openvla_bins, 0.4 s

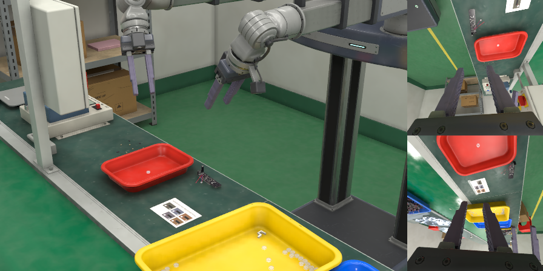R -149 -114 1332, 15 97 -16, 97 -12 22, 29. L 34 -81 1260, -31 55 77, -83 25 -51, 42. Camera 696, -1 -91 -42

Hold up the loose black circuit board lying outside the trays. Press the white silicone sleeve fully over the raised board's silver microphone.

128 157 141 128 128 128 92 128 157 141 128 128 128 135
